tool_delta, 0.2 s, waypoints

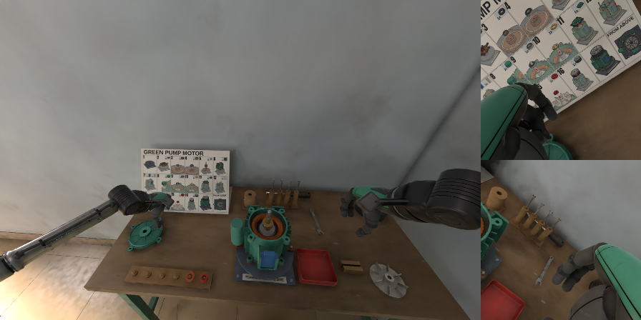R 279 373 273, 1 100 1, -2 0 100, 39, tips 15 20 124, 24 74 126, 6 73 125, -10 40 66, -21 39 59. L -277 539 419, 2 100 -2, -3 -2 -100, 34, tips 16 -13 110, 15 -80 111, 6 -43 74, -10 -40 66, -21 -39 59. Base. Camera 692, 0 57 82, 100 0 0

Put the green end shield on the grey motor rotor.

R500500500500500501501t500500499i501501500r500500499l500500500 L406485541501499487499t500500500i500500500m500500500r500500500l500500500 B500500500
